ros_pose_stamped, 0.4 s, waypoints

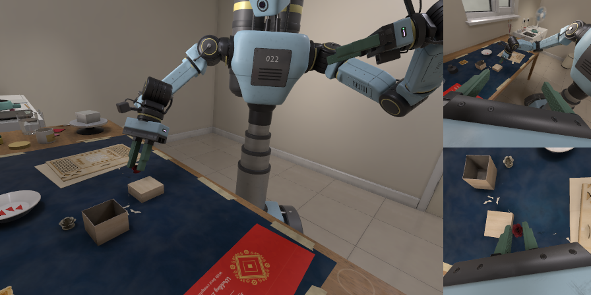R 468 -396 60, 45 -18 -88, -36 -93 0, 22. L 448 82 360, -22 -90 -37, -96 27 -10, 110. Camera 1006 -174 332, -93 1 -36, -2 100 6
right_pose: {position: {x: 0.4677, y: -0.3957, z: 0.0601}, orientation: {x: 0.952, y: -0.178, z: 0.244, w: 0.048}}
right_gripper: {position: 0.0224}
left_pose: {position: {x: 0.4476, y: 0.0816, z: 0.3604}, orientation: {x: 0.473, y: -0.677, z: 0.372, w: 0.422}}
left_gripper: {position: 0.1100}

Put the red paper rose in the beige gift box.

right_pose: {position: {x: 0.5653, y: -0.3936, z: 0.0773}, orientation: {x: 0.934, y: -0.262, z: 0.235, w: 0.068}}
right_gripper: {position: 0.0178}
left_pose: {position: {x: 0.4477, y: 0.0818, z: 0.3604}, orientation: {x: 0.473, y: -0.677, z: 0.373, w: 0.423}}
